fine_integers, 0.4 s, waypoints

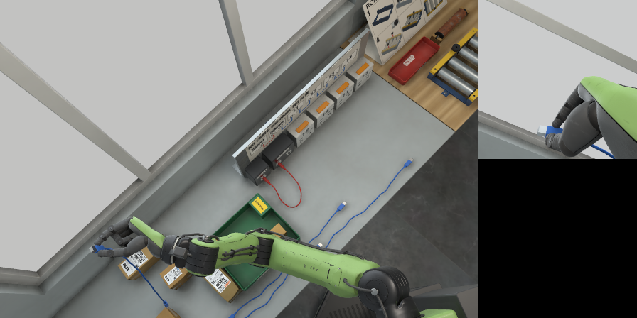R 641 -427 744, 98 12 17, 13 -99 -8, 3, tips 17 34 124, 16 59 125, 6 45 63, -10 43 55. Base. Camera 256 -183 1621, 4 -36 -93, -95 28 -15
64142,-42663,74368,-19273,-431,-22856,337,1657,3354,12396,1568,5910,12547,631,4472,6258,-1004,4285,5536,0,0,0

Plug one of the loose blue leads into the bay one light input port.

64131,-42685,74367,-19276,-463,-22843,0,1667,4390,12094,1749,4969,12246,625,4476,6253,-1002,4267,5554,-2,0,-4
